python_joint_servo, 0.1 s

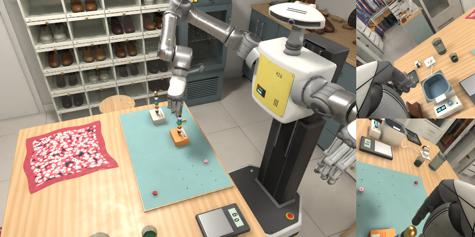R joints 107 67 -99 115 -84 38 -159, 529 -77 172, 0 0 -100, 65 76 0, 14, tips 15 30 134, 16 72 136, 7 47 80, -11 43 71. L joints -24 97 74 112 103 -99 26, 398 546 416, 0 0 -100, -100 0 0, 104, tips 9 10 133, 25 -112 135, 6 -113 135, -11 -113 131. Torso joints 687. Base. Camera 911 792 888, -31 -72 -62, -92 40 -1
right.servo_j([1.867, 1.166, -1.726, 1.998, -1.468, 0.663, -2.768])
right.gripper.move(0.014)
right.move_thumb(0.015, 0.030, 0.134)
right.move_index(0.016, 0.072, 0.136)
right.move_middle(0.007, 0.047, 0.080)
right.move_ring(-0.011, 0.043, 0.071)
left.servo_j([-0.421, 1.694, 1.290, 1.956, 1.803, -1.724, 0.448])
left.gripper.move(0.104)
left.move_thumb(0.009, 0.010, 0.133)
left.move_index(0.025, -0.112, 0.135)
left.move_middle(0.006, -0.113, 0.135)
left.move_ring(-0.011, -0.113, 0.131)
torso.move(0.687)
base.move(0.000, 0.000, 0.000)

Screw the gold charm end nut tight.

right.servo_j([1.870, 1.170, -1.726, 2.010, -1.475, 0.664, -2.754])
right.gripper.move(0.013)
right.move_middle(0.007, 0.046, 0.079)
right.move_ring(-0.011, 0.044, 0.071)
